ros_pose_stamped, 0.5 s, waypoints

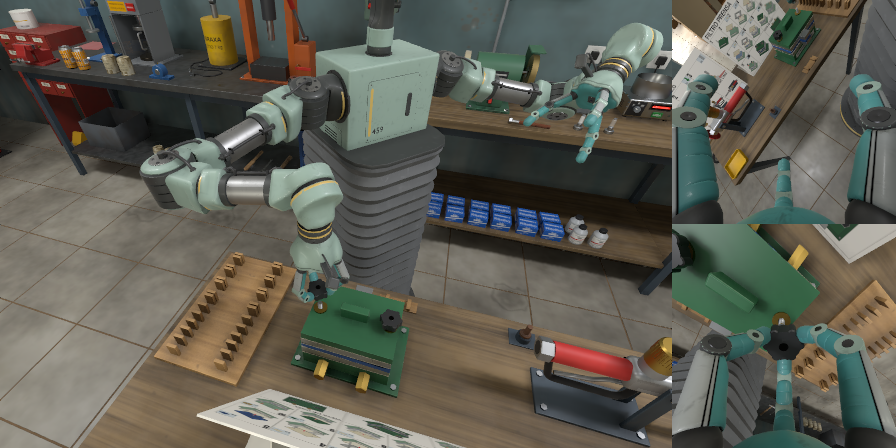R 391 -375 194, 0 0 -100, -64 -77 0, 30, tips 0 -23 146, 21 12 146, -19 12 145. L 435 218 403, 14 -78 -61, -98 -18 0, 142, tips 0 82 147, 71 -41 147, -71 -41 147. Base. Camera 791 -562 747, -65 37 -66, 50 87 0
right_pose: {position: {x: 0.3914, y: -0.3753, z: 0.1941}, orientation: {x: 0.941, y: -0.339, z: 0.002, w: 0.001}}
right_gripper: {position: 0.0299}
right_thumb: {thumb_x: 0.0000, thumb_y: -0.0228, thumb_z: 0.1458}
right_index: {index_x: 0.0205, index_y: 0.0117, index_z: 0.1459}
right_middle: {middle_x: -0.0193, middle_y: 0.0117, middle_z: 0.1455}
left_pose: {position: {x: 0.4349, y: 0.2184, z: 0.4026}, orientation: {x: 0.689, y: -0.575, z: 0.338, w: 0.284}}
left_gripper: {position: 0.1421}
left_thumb: {thumb_x: 0.0000, thumb_y: 0.0820, thumb_z: 0.1466}
left_index: {index_x: 0.0711, index_y: -0.0410, index_z: 0.1465}
left_middle: {middle_x: -0.0711, middle_y: -0.0410, middle_z: 0.1465}
base: {forward: 0.0000, left: 0.0000, turn_left: 0.000}

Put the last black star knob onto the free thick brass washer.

right_pose: {position: {x: 0.3906, y: -0.3698, z: 0.1920}, orientation: {x: 0.949, y: -0.316, z: -0.001, w: -0.001}}
right_gripper: {position: 0.0155}
right_thumb: {thumb_x: 0.0000, thumb_y: -0.0077, thumb_z: 0.1393}
right_index: {index_x: 0.0030, index_y: -0.0003, index_z: 0.1369}
right_middle: {middle_x: -0.0028, middle_y: 0.0002, middle_z: 0.1370}
left_pose: {position: {x: 0.4348, y: 0.2181, z: 0.4027}, orientation: {x: 0.689, y: -0.574, z: 0.339, w: 0.284}}
base: {forward: -0.0002, left: 0.0000, turn_left: 0.000}
